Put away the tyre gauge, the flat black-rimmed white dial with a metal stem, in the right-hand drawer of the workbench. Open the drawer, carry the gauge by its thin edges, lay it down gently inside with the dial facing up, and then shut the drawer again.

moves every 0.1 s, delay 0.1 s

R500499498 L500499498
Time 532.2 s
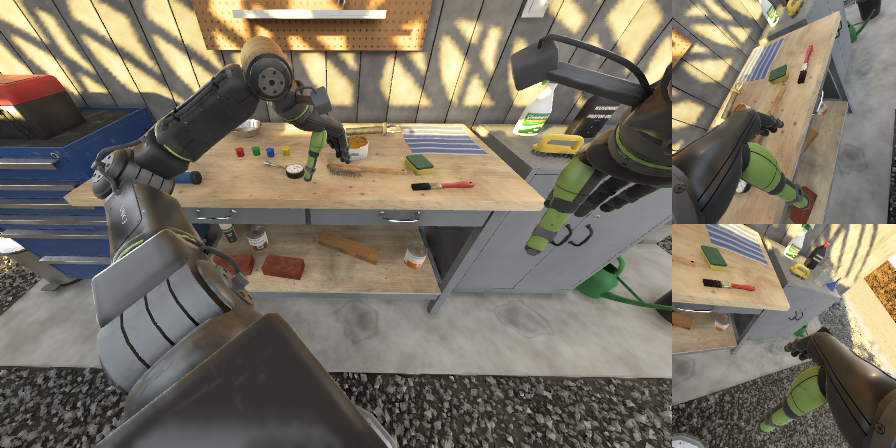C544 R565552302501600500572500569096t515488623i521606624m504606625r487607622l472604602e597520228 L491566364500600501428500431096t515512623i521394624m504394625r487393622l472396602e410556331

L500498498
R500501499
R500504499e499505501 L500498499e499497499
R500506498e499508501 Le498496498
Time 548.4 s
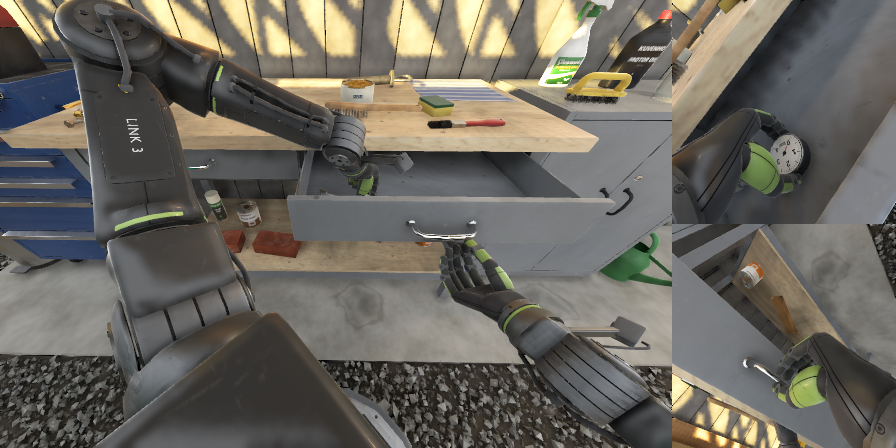C544 R558585318482472594501596529006t515536624i521556625m504556626r487556622l472558609e609584208 L514591362500600500455500411055t515487624i524417625m506418625r490457556l478458551e432513331

Rt500504500i500495500m500495500r500495500l500495500 L500499499
Rt500504500i500495500m500496500
Rt500505500 L500500499t502478497i499511499m500511498
R500499500t500505499i500496499m500498499 L500499499t501492500i500504500m500504500
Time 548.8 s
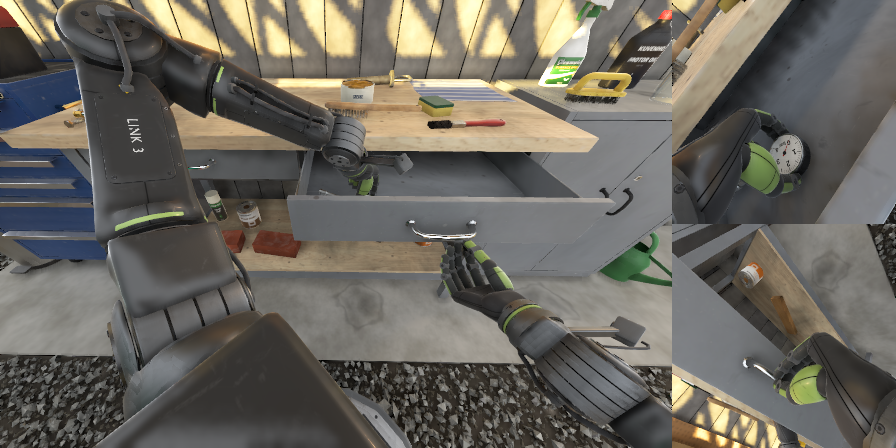C544 R558585318482472594501596529000t515540625i521552626m504551626r487551622l472553609e609584208 L514591362500600500455500411055t515488624i524417625m506418625r490457556l478458551e432513331

Rt502517493i499490495m500495497 L500498499500499500500t500501500i500499500m500499500
R501499500t502518493i499489496 L500498499t500503500i500497500m500497500
R501499501t502514495i499492497m500497499 L501497499t500504500i500495500m500495500
Rt501504499i499495498m500499500 L501496499t500514499i499487499m500487499r500502504l500502504
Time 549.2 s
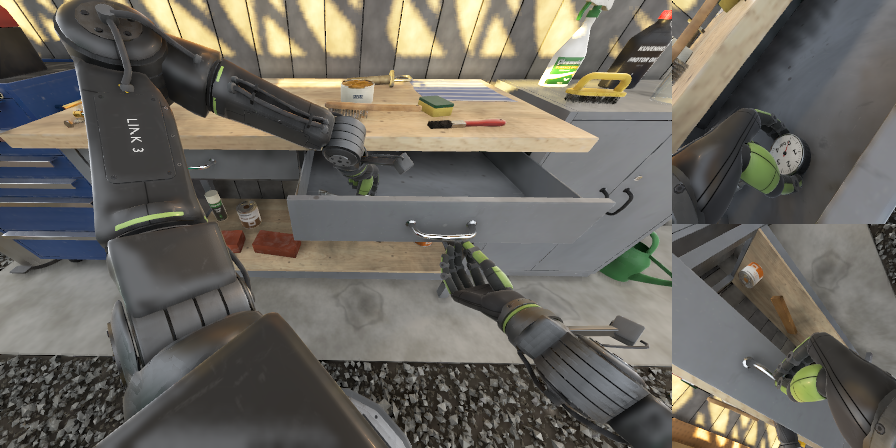C544 R558585318482472594501596529000t515544624i522551626m504549625r487551622l472553609e609584208 L514591362500600500456500410062t515491625i524414626m506414626r490457556l478458551e433513331

R500499500t500499500i499499499m500501500 L500495499t500510500i500491500m500492500r500501504l500501503
R500499500t500499500i500501500 L500487499t500505500i500497500r500502507l501502505
R500499501t501501499 L500477499l501500503
Rt501503499i500501500e501497501 L500466499m501500500r500501505l500500503
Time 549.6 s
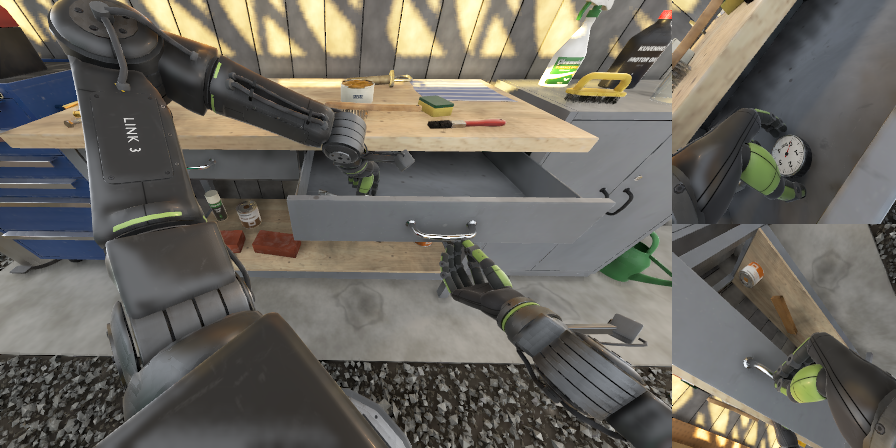C544 R558585319482472594501596529000t514540624i522549625m504550625r487551622l472553609e609584209 L514585362500600500456500410079t515501624i524406625m506406626r490460563l479460556e431511329

R500499501t501505498m501499500 L500458499t500499500r500500502l500500502
R501499506i500500499 L501451499r500500502
R501499513m500499500 L501447498l500500501
R501497523 L500448497l500500501
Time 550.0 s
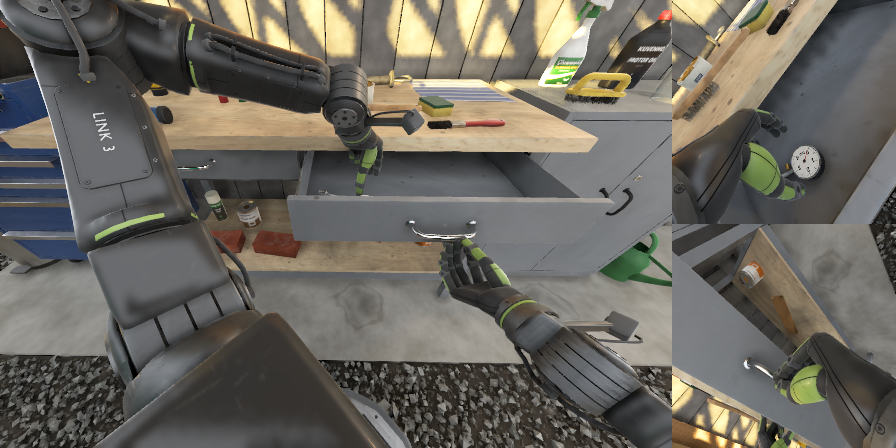C544 R558585321482472594501596529000t513539624i521546624m504549625r487551622l472553609e609584211 L514565362500600500456500410078t515500624i524407625m507406626r490460566l478460558e429506324

R501496534i501504501 L500449496
R501496543e491492533 L500456494l501501501
R501496549t501506498e488490537 L501463491
R501496553i501505501e485489540 L501472492
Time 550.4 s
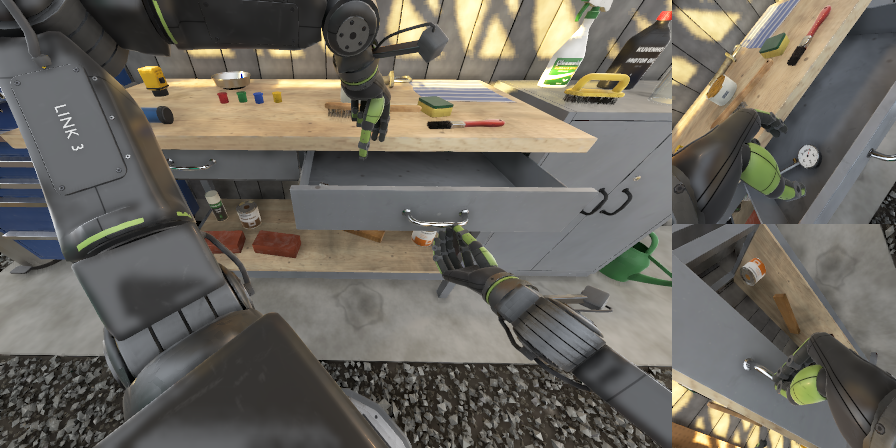C544 R558586337482472594501596529000t513539624i521546624m504549625r487551622l472553609e605582224 L514545359500600500456500410078t515500625i524407625m507406626r490460566l479461559e429501319

R501496556t501505498e482487541 L500481495
R501496558e478484543 L500491498
R501496557e476482541
R501496553i501505501e474481539 L500500500
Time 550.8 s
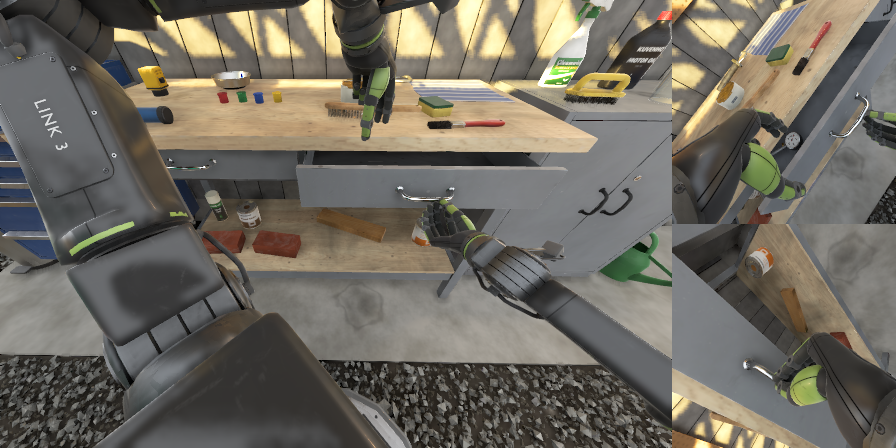C544 R559585357482471594501596529000t512539624i521546624m504549625r487551622l472553609e596576240 L514540357500600500456500410078t515500625i524407625m507406626r490460566l479461559e429500317

R501496548e473479535
R500496540t501505499e474479530
R500496533i501506501
R500496525t501504499
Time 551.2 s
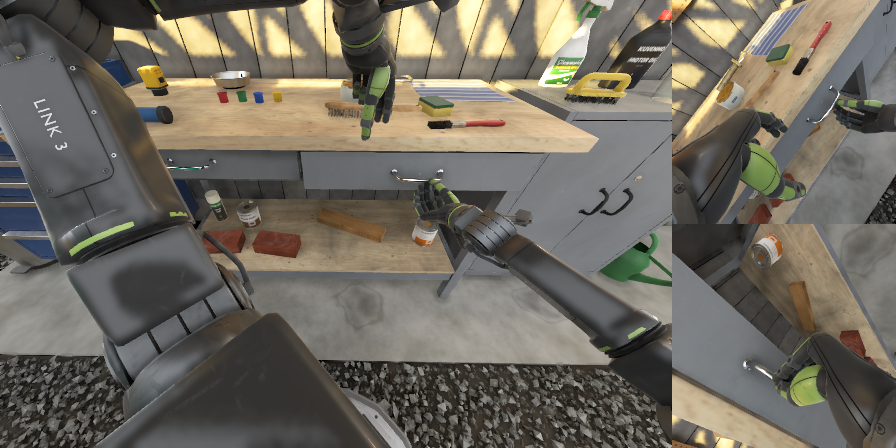C544 R559585375482471594501596529000t512539624i521546624m504549625r487551622l472553609e586569253 L514540357500600500456500410078t515500625i524407625m507406626r490460566l479461559e429499317

R500496519
R500497516
R499496514i502506501
R499497513e483495512
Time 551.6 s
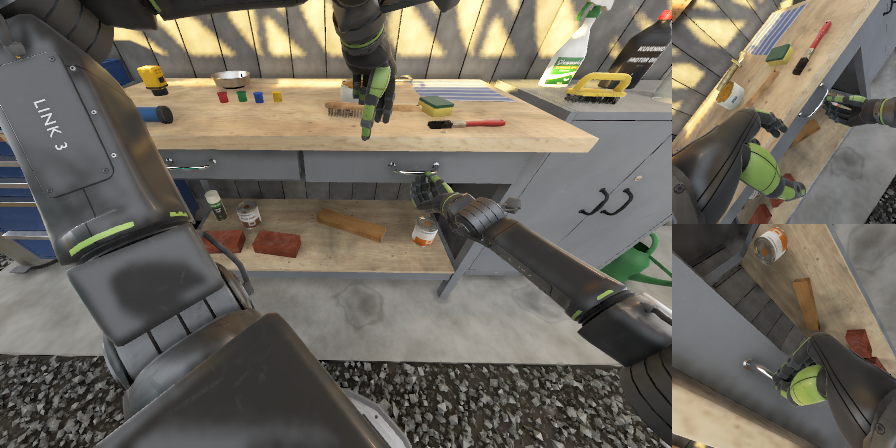C544 R560585383482471594501596529000t512539624i522547624m504549625r487551622l472553609e579565258 L514540357500600500456500410078t515500625i524407625m507406626r490460566l479461559e429499316

R500498510e485500510
R500495507
Rt501505498
Ri502509502
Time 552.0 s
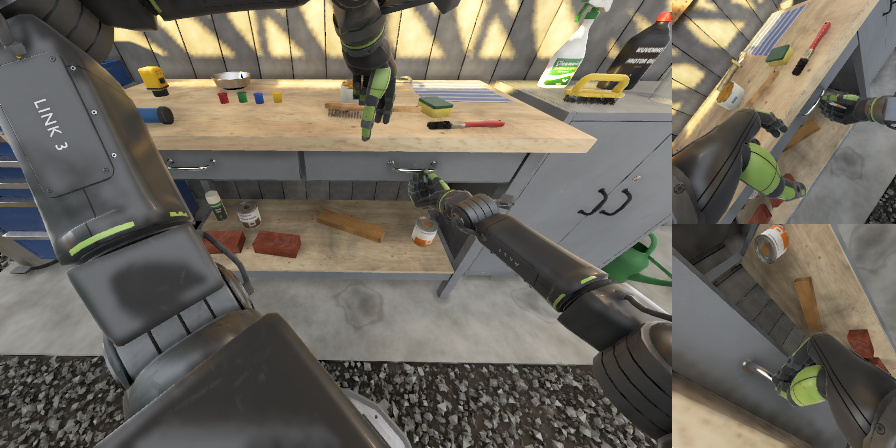C544 R560586386482472594501596529000t512537624i521543623m504547624r487551622l472553609e577566261 L514540357500600500456500410078t515500625i524407625m507406626r490460566l479461559e429500317

R500494505t501505498 L501500501
hold
Ri502510503
Rt501505499i503510503 L501500502
Ri503511503 L502501503
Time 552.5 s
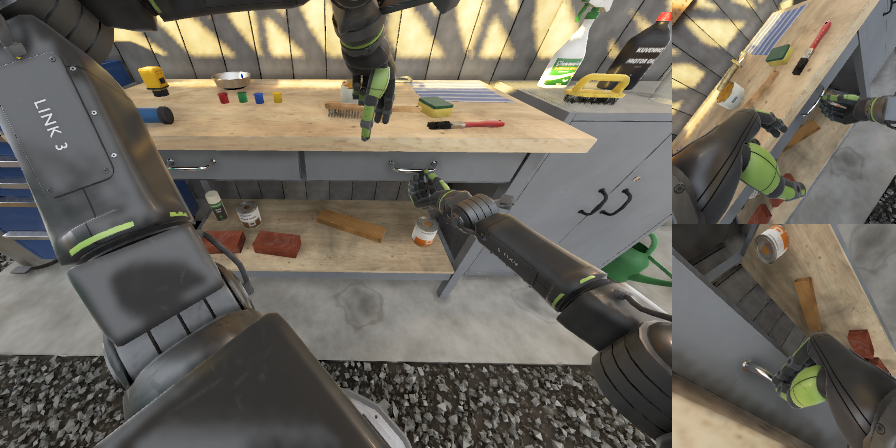C544 R560586386482472594501596529000t511537624i521542623m504547623r487551622l472553609e577566260 L514540358500600500456500410078t515500625i524407625m507406626r490460566l479461559e429500317

Ri503511503 L502501503
R500493505i503511503
Ri503511503
Rt501505498i503511503
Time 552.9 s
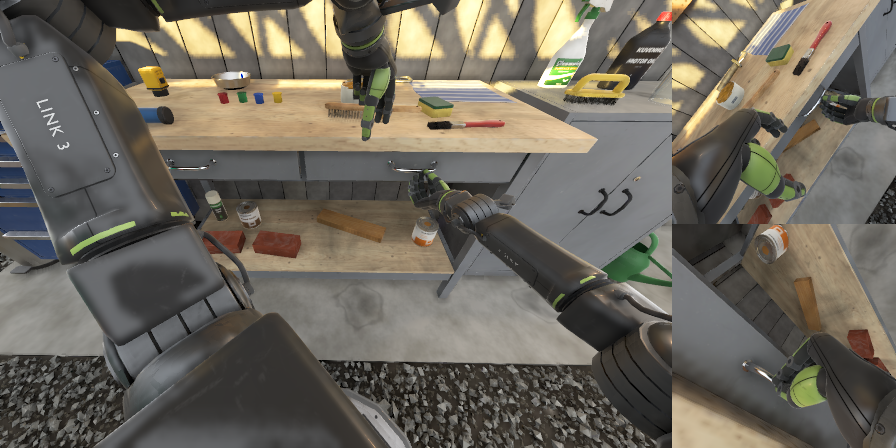C544 R560586386482472594501596529000t511537624i521542623m504547623r487551622l472553609e577566260 L515540358500600500456500410078t515500625i524407625m507406626r490460566l479461559e429500317

R499493504i503511503
R499494497t501504498i503511503
R499494487i503511503
R499497475i502508501
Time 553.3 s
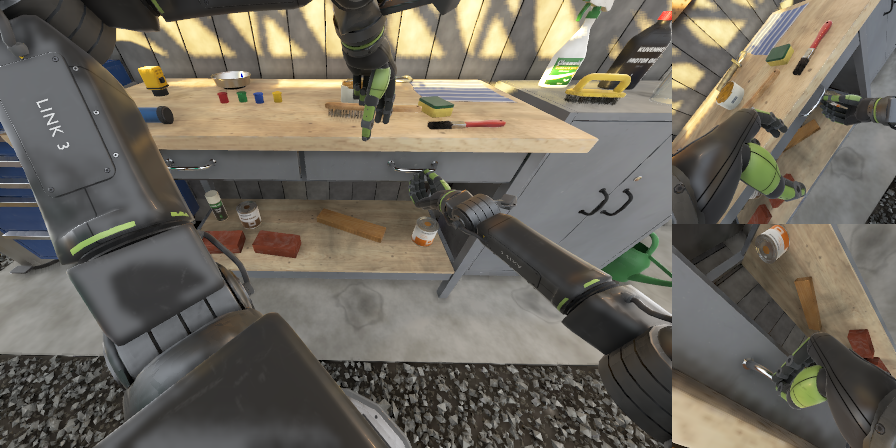C544 R559585381482472594501596529000t512539622i523549625m504549625r487551622l472553609e580566257 L515541358500600500456500410078t515500625i524407625m507406626r490460566l479461559e429500316

R501498464t500502500i501505500
R501497457t499494501i500508501m500507501r500507501l499506501 L501498497
R501497454t499481502i500520502m500516501r500514501l499516502
R500498459t500473501i500523501m500526501r500525500l500524500
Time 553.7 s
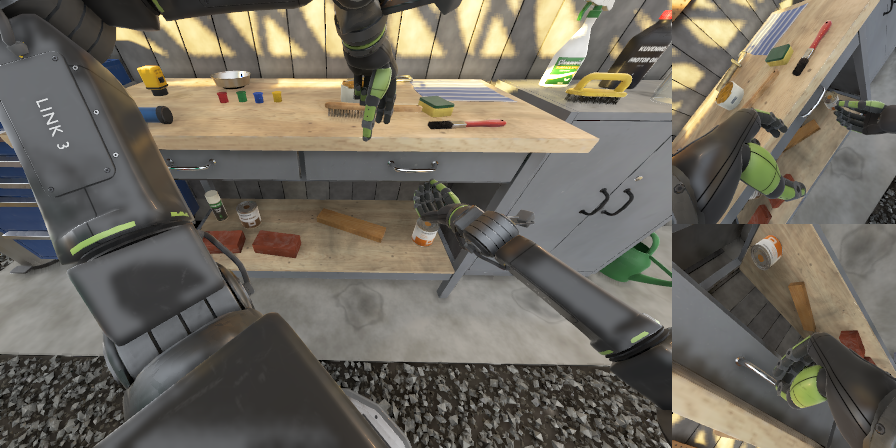C544 R559585364483472594501596529020t511527624i524565627m504561626r487562623l471565611e593575244 L515541358500600500456500410078t515500625i524407625m507406626r490460566l479461559e429499317

R499498467t501479500i499521499m500519500r501518499l501517499
R499499476t502489500i498512499m500514500l501510499
R500499484t502497500i498505499m500506499r500506499l501506499
R500499491t501500500
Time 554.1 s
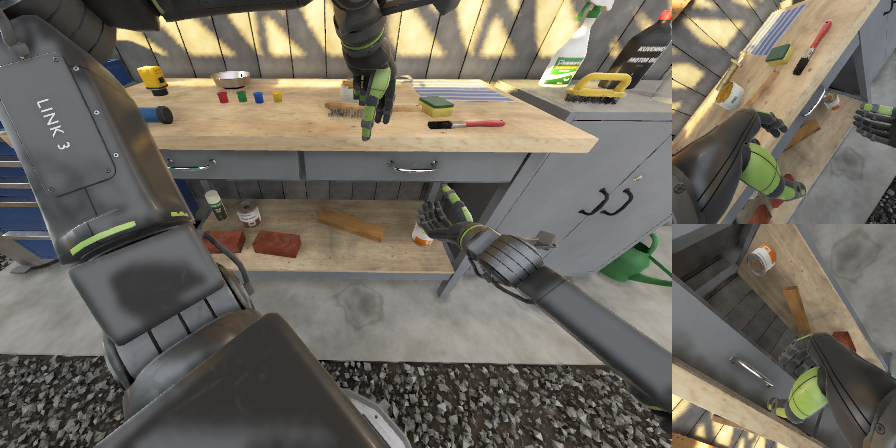C544 R559585355482472594501596529053t513512624i522580626m504579626r488577622l472579610e598579236 L515541358500600500456500410078t515500625i524407625m507406626r490460566l479461559e429500317

Rt501501500
Rt501501500i500499500
hold
hold
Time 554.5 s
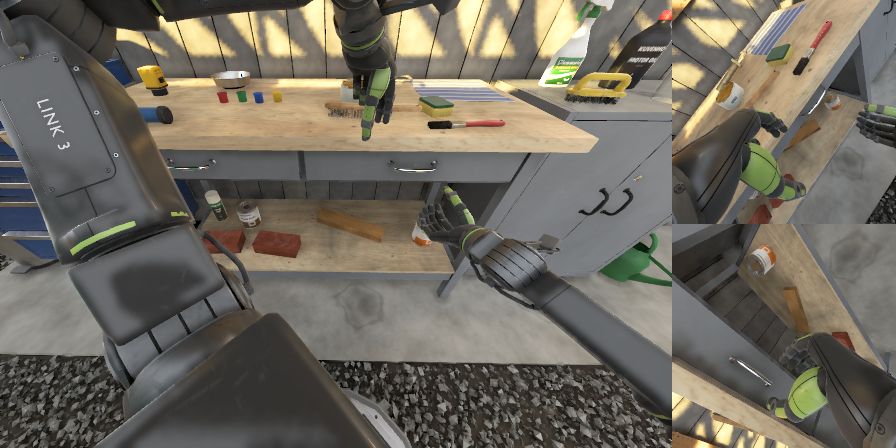C544 R559585354482472594501596529052t514513624i521580625m504579625r487580621l472582609e599579236 L515541358500600500456500410078t515500625i524407625m507406626r490460566l479461559e429500317

Rt500501500
Rt501501500
L500499498
hold
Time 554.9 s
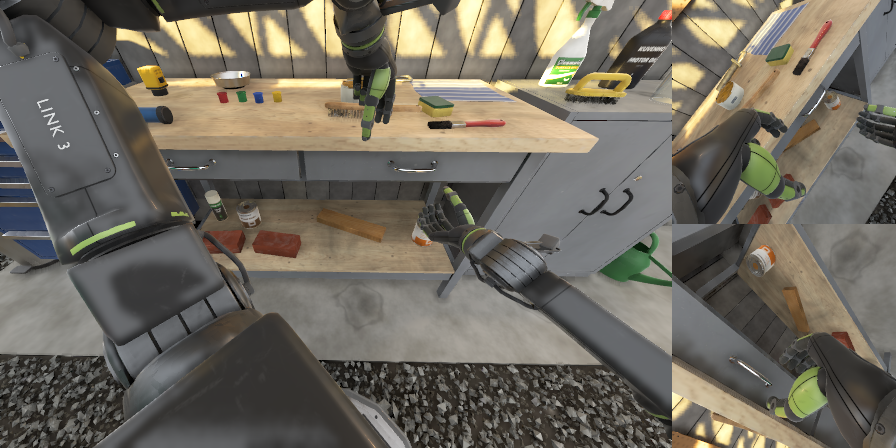C544 R559585354482472594501596529051t515514624i521579625m504579625r487580621l472582609e599579236 L515541358500600500456500410078t515500625i524407625m507406626r490460566l479461559e429500317

hold
hold
hold
hold
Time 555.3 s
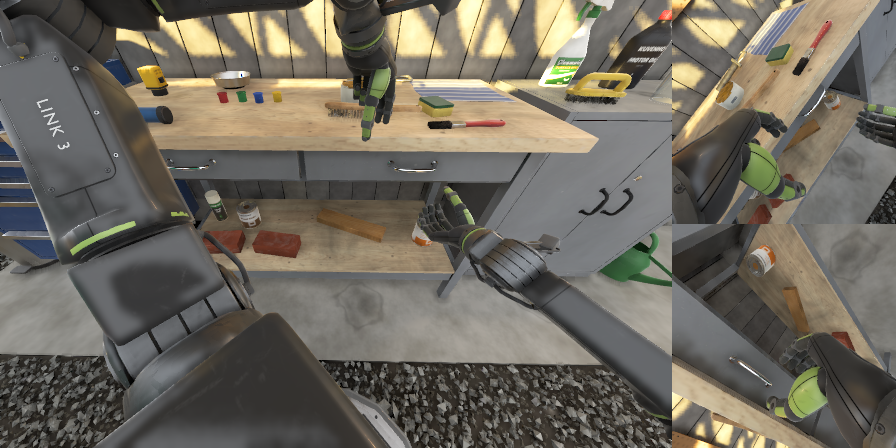C544 R559585354482472594501596529051t515514624i521579625m504579625r487580621l472582609e599579236 L515541358500600500456500410078t515500625i524407625m507406626r490460566l479461559e429500317

done
